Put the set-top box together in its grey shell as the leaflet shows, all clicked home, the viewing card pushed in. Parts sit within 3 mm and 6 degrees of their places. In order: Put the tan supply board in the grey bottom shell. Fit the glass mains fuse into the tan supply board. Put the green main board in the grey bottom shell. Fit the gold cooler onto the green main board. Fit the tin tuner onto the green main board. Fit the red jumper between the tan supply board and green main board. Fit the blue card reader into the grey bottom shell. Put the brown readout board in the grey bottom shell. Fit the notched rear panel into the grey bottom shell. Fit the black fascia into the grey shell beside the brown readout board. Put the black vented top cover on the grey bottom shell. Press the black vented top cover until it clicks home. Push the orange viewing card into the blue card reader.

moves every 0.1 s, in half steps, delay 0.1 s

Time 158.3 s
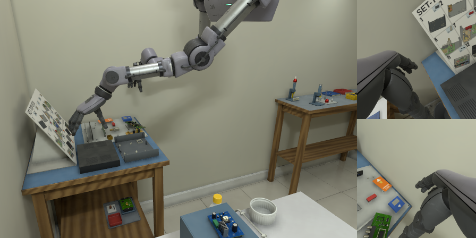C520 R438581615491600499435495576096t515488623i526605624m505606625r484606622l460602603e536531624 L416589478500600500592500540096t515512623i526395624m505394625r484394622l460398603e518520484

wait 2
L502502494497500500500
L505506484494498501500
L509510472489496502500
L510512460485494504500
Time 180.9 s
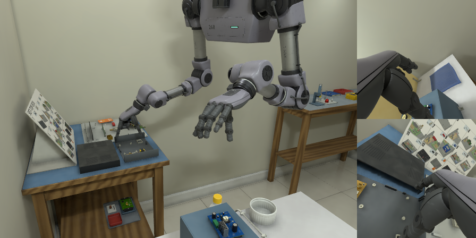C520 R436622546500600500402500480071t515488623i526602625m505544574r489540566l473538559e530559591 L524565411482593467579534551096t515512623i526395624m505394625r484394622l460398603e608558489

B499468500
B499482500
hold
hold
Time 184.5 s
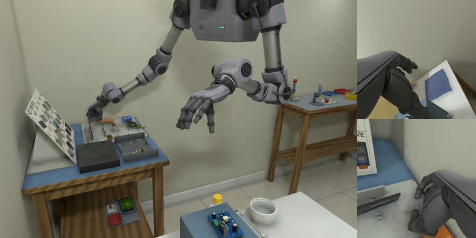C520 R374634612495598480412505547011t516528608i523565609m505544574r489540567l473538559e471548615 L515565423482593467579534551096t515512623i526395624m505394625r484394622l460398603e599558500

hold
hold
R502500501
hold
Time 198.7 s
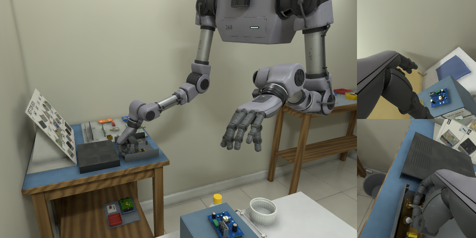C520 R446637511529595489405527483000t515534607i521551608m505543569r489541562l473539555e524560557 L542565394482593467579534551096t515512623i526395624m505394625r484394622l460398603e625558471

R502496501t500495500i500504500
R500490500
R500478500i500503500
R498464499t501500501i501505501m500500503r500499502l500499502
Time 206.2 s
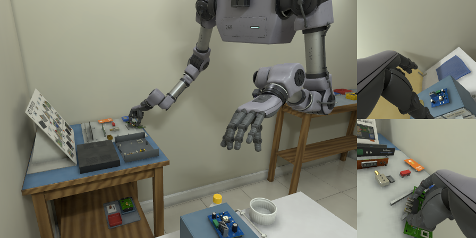C520 R436631602477596488423489563017t514524624i522569625m505544563r488542557l473539552e530542614 L542565394482593467579534551096t515512623i526395624m505394625r484394622l460398603e625558471

R500450500
R499438492501502498500
R500438477501504498500
R500454440502512494500
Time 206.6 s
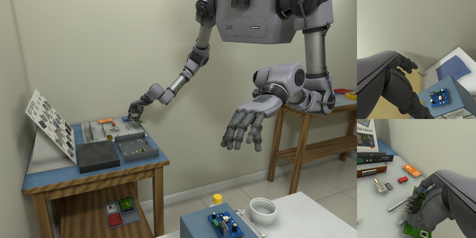C520 R436622602477597489423489563018t515524624i522569625m505545563r488542556l472540551e529536621 L542565394482593467579534551096t515512623i526395624m505394625r484394622l460398603e625558471

R500476407504520491500
R499488382504526491500
R498494379504526491500
R498498383504526488500
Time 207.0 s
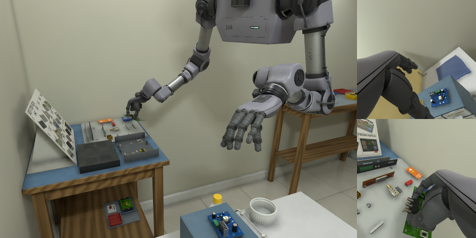C520 R436615585480598493431491572017t515524624i522569625m505545563r488542556l472540551e530545610 L542565394482593467579534551096t515512623i526395624m505394625r484394622l460398603e625558471

R498502383502526487500
R498506383501526488500
R498512383501526488500
R498516386501526488500
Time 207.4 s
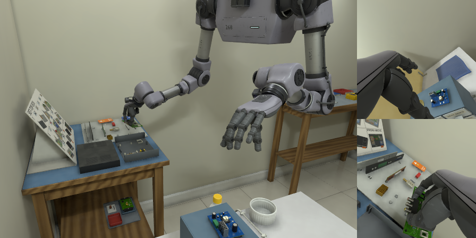C520 R435615562488599498445495583017t515524624i522569625m505545563r488542556l472540551e527558580 L542565394482593467579534551096t515512623i526395624m505394625r484394622l460398603e625558472

R497518388501524488500
R498522386501524488500
R499526394501524488500
R501540426499518492500
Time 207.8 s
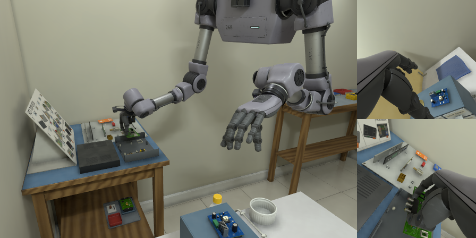C520 R435619538496600500461498592017t515524624i522569625m505545563r488542556l472540551e519559552 L542565394482593467579534551096t515512623i526395624m505394625r484394622l460398603e625558472

R500550460498510496500
R501538488
R500514497
R498500499500500500500
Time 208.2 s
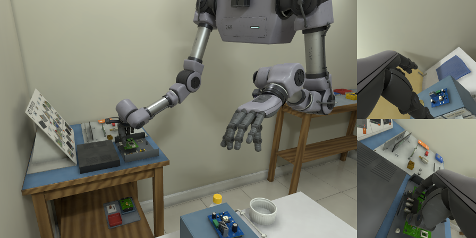C520 R435627527500600500469500595017t515524624i522569625m505545563r488542556l472540551e512555540 L542565394482593467579534551096t515512623i526395624m505394625r484394622l460398603e625558471

hold
hold
R500502503
R499506502
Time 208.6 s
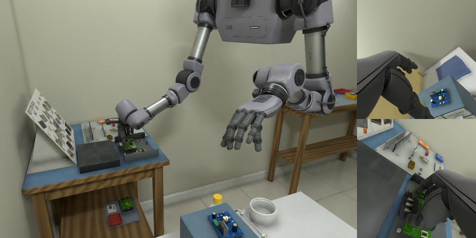C520 R435627527500600500469500595017t515524624i522569625m505545563r488542556l472540551e512555540 L542565394482593467579534551096t515512623i526395624m505394625r484394622l460398603e625558471

R497508500501500498500
R497508498504500498500
R497510498504502498500
R498512499504502498500
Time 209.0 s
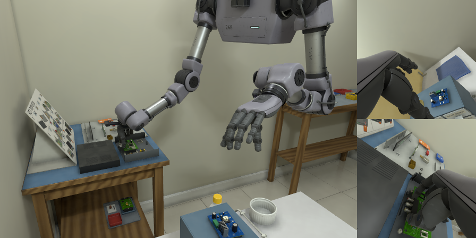C520 R435629527501600502469498595017t515524624i522569625m505545563r488542556l472540551e510555539 L542565394482593467579534551096t515512623i526395624m505394625r484394622l460398603e625558471

R497510500
R497510500501500498500
R498510499
R498510499
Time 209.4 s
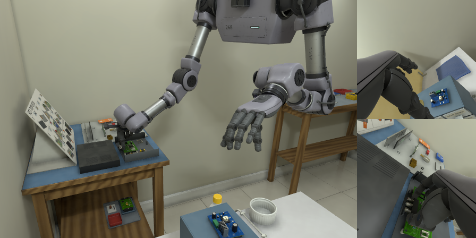C520 R434631527502600504470497595017t514525624i522569625m505545563r488542556l472540551e508553537 L542565394482593467579534551096t515512623i526395624m505394625r484394622l460398603e625558471

R503514500
R502514501
R502510501
R502500501
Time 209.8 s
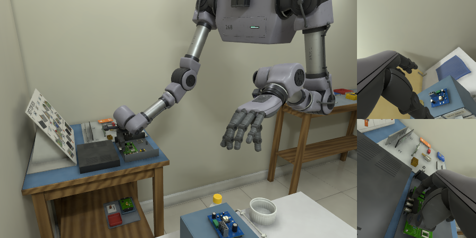C520 R434633527502600503470498595017t514525624i522569625m505545563r488542556l472540551e507553536 L542565394482593467579534551096t515512623i526395624m505394625r484394622l460398603e625558471

hold
hold
hold
hold
hold
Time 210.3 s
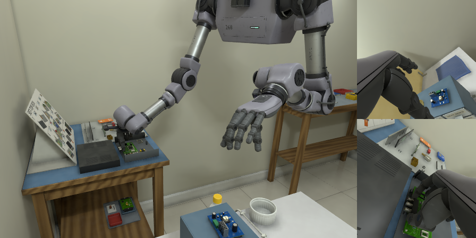C520 R434633527502600503470498595017t515525624i522569625m505545563r488542556l472540551e507553536 L542565394482593467579534551096t515512623i526395624m505394625r484394622l460398603e625558471

Rt504516496i499484495r500501500
Rt501505499i499494499r500501500
Rt500499500i500501500r500499500
Rr500499500
Rt500499500i500501500
hold
Rt500497500i500502500
Rt500494500i500505500m500499503r500499503l500499502
Rt500493500m500499507r500499505l500499504
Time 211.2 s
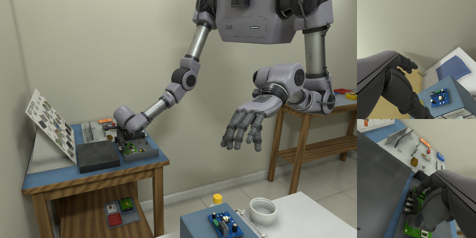C520 R434633527502600503470497595021t515522624i523572625m505545563r488542556l472540551e507553536 L542565394482593467579534551096t515512623i526395624m505394625r484394622l460398603e625558471

Rt500493500i500503500m500499509r500498507l501498505
Rr500499506l500499505
Rt501496501m500500505r500499505l500499504
Rt501498501r500500503
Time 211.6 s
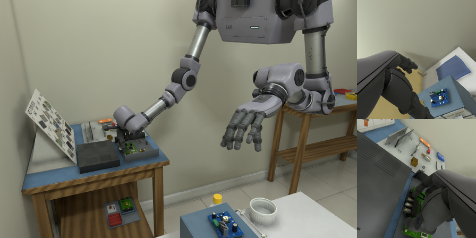C520 R434633527502600503470497595029t515516624i523576625m505543571r489540563l473538556e507553536 L542565394482593467579534551096t515512623i526395624m505394625r484394622l460398603e625558471

hold
R502500501t500500501l500500501
R502496501t500501500
R500490500
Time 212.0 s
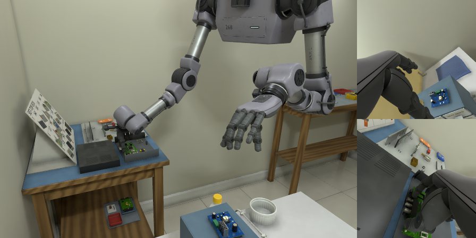C520 R434632527502600503470498595030t515514625i523576625m505543574r489540566l473537559e507553536 L542565394482593467579534551096t515512623i526395624m505394625r484394622l460398603e625558471

R498476499t500502499
R498464499t500502500
R500456500
R500458500
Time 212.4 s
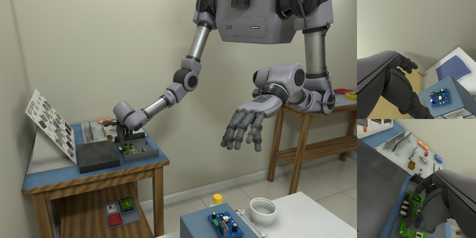C520 R434627527502600503470497595028t515516624i523576625m505543574r489540566l473538560e509554538 L542565394482593467579534551096t515512623i526395624m505394625r484394622l460398603e625558471

R500472500
hold
hold
R500500500
hold
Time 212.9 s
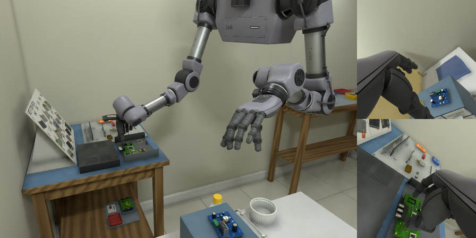C520 R434622527502600504470497595028t515517625i523576625m505543574r489540566l473538560e511555539 L542565394482593467579534551096t515512623i526395624m505394625r484394622l460398603e625558471

Rt500497500i500504501m500500504
Rt499488501i501514502m500505523
Rt500478500i502522501m500529544
Rt500475498i502522499m500552545
Rt500481497i502516497m500556528
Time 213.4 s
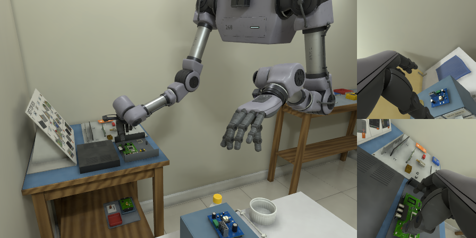C520 R434622527502600504470497595058t515502626i525594627m505556608r489540566l473538560e511555539 L542565394482593467579534551096t515512623i526395624m505394625r484394622l460398603e625558471

Rt500490498m500536508
Rm500518500
hold
hold
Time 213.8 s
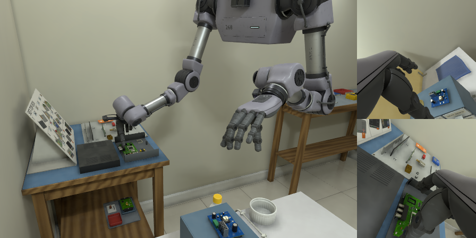C520 R434622527502600504470497595096t515488623i526605625m505604625r489540566l473538560e511555539 L542565394482593467579534551096t515512623i526395624m505394625r484394622l460398603e625558471

R494496508501486506500t500503501i500496501m500494500
R488494519500472513500t500507501i499493501m500490500
R488494526501464516500t500510501i499490500m500488500
R486494525501462516500t500511501i499493499m500489500
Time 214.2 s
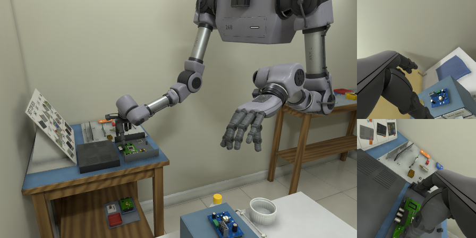C520 R433621529496600504458495591090t515492624i525597627m505598625r489540566l473538560e514556542 L542565394482593467579534551096t515512623i526395624m505394625r484394622l460398603e625558471

R484494521501464516500t500510500m500489500
R486494522502464514500t500511500i500496499m500489500
R486496525503462512500t500511500i499493500m500488500
R484496525505462514500t500511500i499491500m500488500
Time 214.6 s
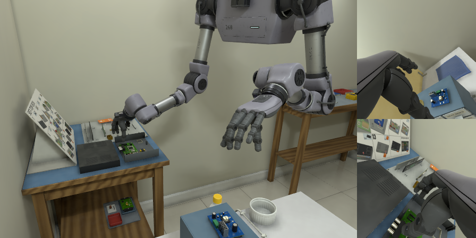C520 R429620534486599503437489577067t515506624i524590625m505585625r489540566l473538560e521559552 L542565394482593467579534551096t515512623i526395624m505394625r484394622l460398603e625558471

R482496524506462512500t500511500i499489500m500494500
R483496522507462510500t500510500i499489500m500496500
R485496524508462509500t500500499i500499500
R484498525510464507500t500506499i500497500m500493499r500500499l500500499
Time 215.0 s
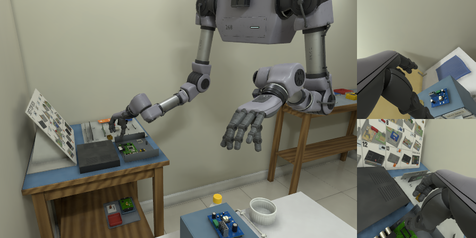C520 R425619539478597503419480556044t515518625i523577626m505576625r489540566l473538560e525560562 L542565394482593467579534551096t515512623i526395624m505394625r484394622l460398603e625558471

R484498525511464506500t499500500i500497500m500498500r500500501l500501500
R482500524512462504500t500503500l500500501
R482500524512462501500t500504500m500499500r500500501l500500501
R482500524513464500500t501513498i500494499m500494499r500500497l500500498
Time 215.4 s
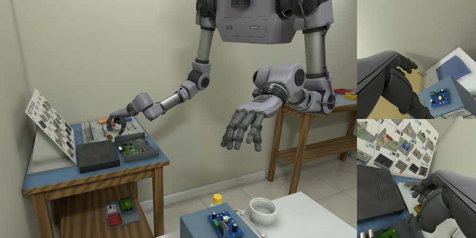C520 R422619544474596504409474531040t515519624i523575626m505573625r489540567l473538560e526560572 L542565394482593467579534551096t515512623i526395624m505394625r484394622l460398603e625558471

R480500523514466498500t501500500i500498500m500499500r500500499l500500499
R482502524515464496500t500497501i500499500m500502501
R483502522515464496500i500502500m500504501l500500501
R483502522516464495500r500500501
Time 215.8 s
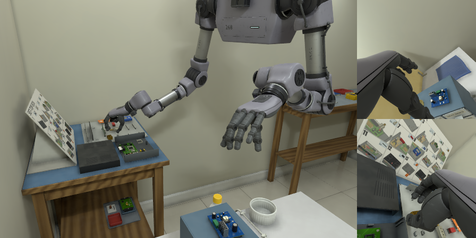C520 R418619549474596507404474504035t515522624i523572625m505572625r489540565l473538559e524558581 L542565394482593467579534551096t515512623i526395624m505394625r484394622l460398603e625558471

R482504521518466493500
R482504521516468492500
R482504521517468490500
R482504521517466490500
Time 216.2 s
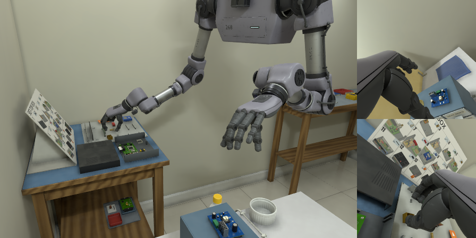C520 R415620553476596513405480477038t515520625i523573625m505573625r489540566l473538559e520556586 L542565394482593467579534551096t515512623i526395624m505394625r484394622l460398603e625558471

R482504521520466490500
R483506520518468489500
R484508518518468489500
R484510518516470489500
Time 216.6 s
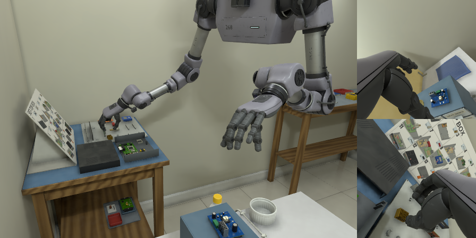C520 R411621558480596520412491453038t515520625i523573625m505573625r489540566l473538559e514553590 L542565394482593467579534551096t515512623i526395624m505394625r484394622l460398603e625558471

R490508513510482493500
R496502505504494498500
hold
hold
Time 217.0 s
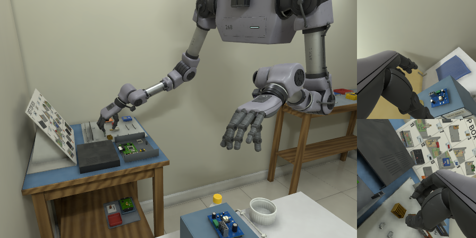C520 R409622560481595524418498443038t515520625i523573625m505573625r489540566l473538559e510552590 L542565394482593467579534551096t515512623i526395624m505394625r484394622l460398603e625558471

hold
hold
hold
R500502500
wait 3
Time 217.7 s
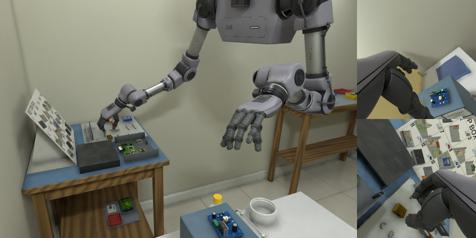C520 R409623560481595524417498444038t515520625i523573625m505573625r489540566l473538559e510552590 L542565394482593467579534551096t515512623i526395624m505394625r484394622l460398603e625558471

R503520500
R503540500
R503548500499500502500
R498542499t500504500i500499500m500498500
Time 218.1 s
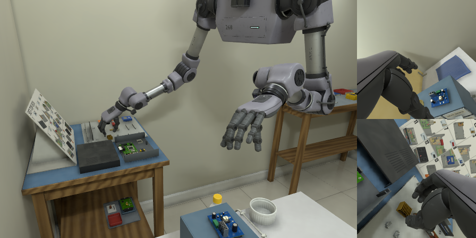C520 R410628560481595524417498444038t515520625i523573625m505573625r489540566l473538559e510553588 L542565394482593467579534551096t515512623i526395624m505394625r484394622l460398603e625558471

R499534502t500507500i500496500m500495500
R500520500m500495500
Rt500506500i500496501m500495500
Rt500505500i500496501m500495500
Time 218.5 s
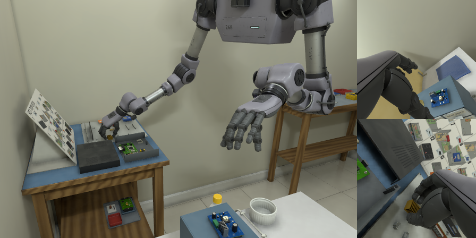C520 R410634560480595524417497444028t515526625i523570625m505568625r489540566l473538559e509554583 L542565394482593467579534551096t515512623i526395624m505394625r484394622l460398603e625558471

Rt500505500i500495500m500495500
Rt500505500i499493500m500494500
Rt500501500i499493500m500499500
Rt500503499i500498499m500498499
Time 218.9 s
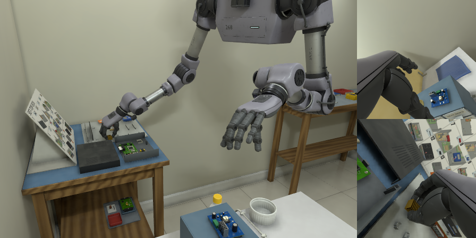C520 R410634560480595523417497444019t515530625i522565626m505564626r489540566l473538559e509554583 L542565394482593467579534551096t515512623i526395624m505394625r484394622l460398603e625558471

R499502502t501513496i500495498m500495497r500500499l500500499
Rt502523492i499492497m500490496r500500497l500500497
Rt503528489i499488496m500488495
Ri499487496r500500497
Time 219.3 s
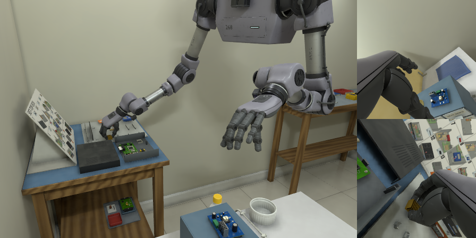C520 R410634560480595524417497444017t515532624i522564626m505563625r489540564l473538558e509554583 L542565394482593467579534551096t515512623i526395624m505394625r484394622l460398603e625558471

Rt503525490m500487494r500500497l500500498
Rl500500498
R501498498r500500497l500500498
R501492498m500487495r500501497l500501498
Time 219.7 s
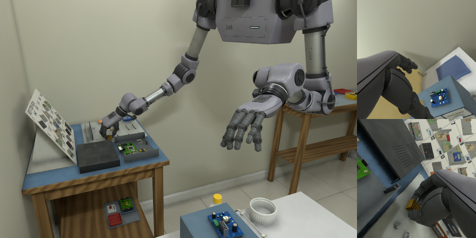C520 R410634560480595524417497444016t515532624i522564626m505563625r489540561l473538555e509554583 L542565394482593467579534551096t515512623i526395624m505394625r484394622l460398603e625558471

R500484500
R499470502r500501497l500501498
R502454501
R506446495
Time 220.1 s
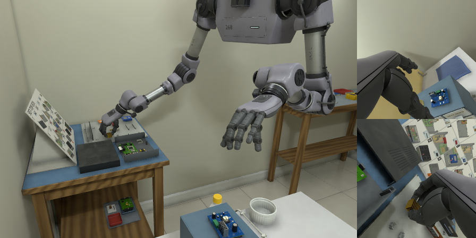C520 R410629560480595523417497444016t515533624i522564626m505563625r488541557l473539553e510553585 L542565394482593467579534551096t515512623i526395624m505394625r484394622l460398603e625558471

R515446486i499486495r500501499l500501498
R536458465501504498500
R559474444501508498500
R574486431501510498500
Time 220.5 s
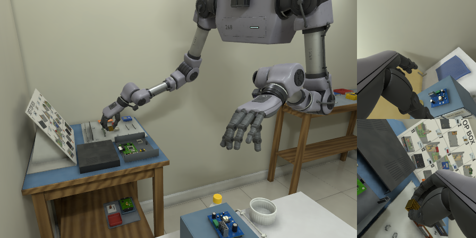C520 R415619556481595524417497445016t515532624i522564625m505563625r488542556l472540551e514553591 L541565394482593467579534551096t515512623i526395624m505394625r484394622l460398603e625558471

R576492429500510500500
R574498431500510500500
R573506432501510498500
R574514431501510498500
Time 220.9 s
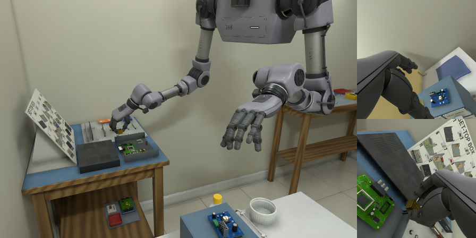C520 R430618541483595526413497451016t515532624i522564625m505563625r488542556l472540551e527558582 L542565394482593467579534551096t515512623i526395624m505394625r484394622l460398603e625558471

R571520436501508498500
R553534452501506498500
R529544474500504500500
R510532490
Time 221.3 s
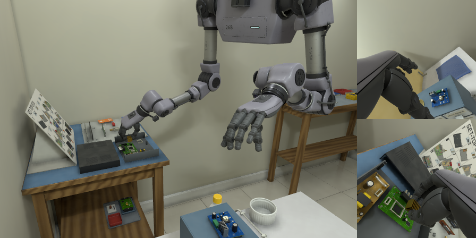C520 R443623529485595528410499456016t515532624i522564625m505563625r488542556l472540551e539560568 L542565393482593467579534551096t515512623i526395624m505394625r484394622l460398603e625558471

hold
hold
hold
hold
hold
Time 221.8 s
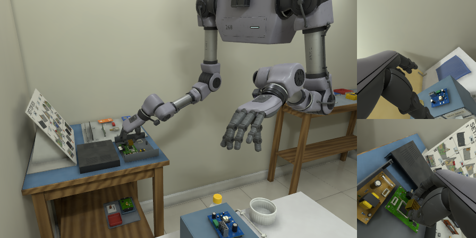C520 R444626529485595528410498457016t515532624i522564625m505563625r488542556l472540551e540561566 L542565394482593467579534551096t515512623i526395624m505394625r484394622l460398603e625558471

R500512500501498498500
R500522500503496500500
R498522499503498500500
R498516499
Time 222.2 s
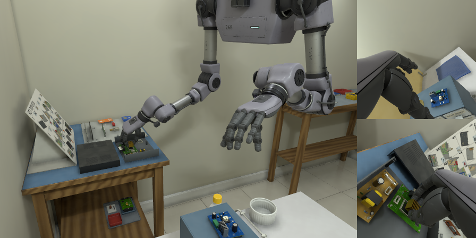C520 R444629529485595528411499455016t515532624i522564625m505563625r488542556l472540551e539561566 L542565394482593467579534551096t515512623i526395624m505394625r484394622l460398603e625558471

R500512500
R500510500
R500508500
Rt504525490r500501500
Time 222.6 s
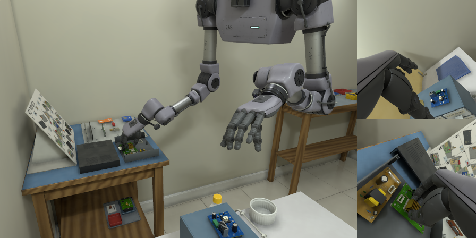C520 R444631529485595529411499455016t515532624i522563625m505563625r488542556l472540551e538561565 L542565394482593467579534551096t515512623i526395624m505394625r484394622l460398603e625558471

hold
R502502501
Rt505531487i499485495m500486493
R503508502t507543477i498478491m500479489
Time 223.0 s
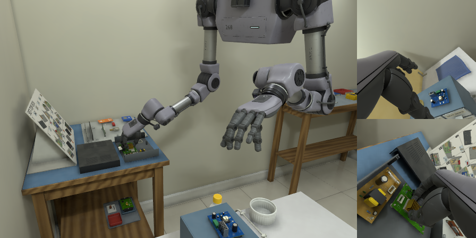C520 R443631529485595529411499455016t515532624i522563625m505563625r488543556l472540551e538561565 L542565394482593467579534551096t515512623i526395624m505394625r484394622l460398603e625558471

R508514503t507545475i498477490m500478488
R509518504t508545474i498477490
R512522507t508545474
R516528509
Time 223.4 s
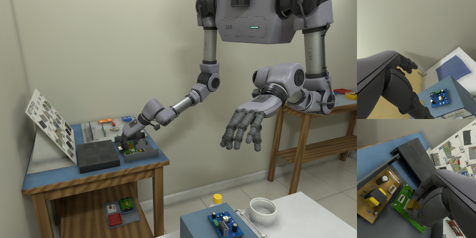C520 R444632529484594529411498455015t514532624i522563625m505562625r488543556l472540551e539561565 L541565394482593467579534551096t515512623i526395624m505394625r484394622l460398603e625558471

R518532509
R520538510
R523540512
R523540512502500494500
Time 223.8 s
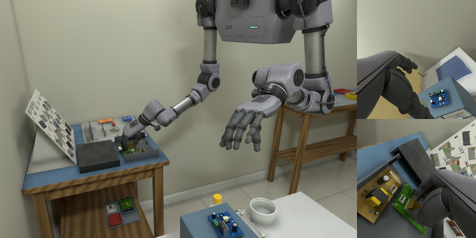C520 R444632529483594528411497455015t514533624i522562624m505563624r488543556l472540551e539561566 L541565394482593467579534551096t515512623i526395624m505394625r484394622l460398603e625558471

hold
hold
R511522506t506535483i499483494m500482492
R502504501t502513496i500494498m500494498
R500502500t500499500i500500499m500499500
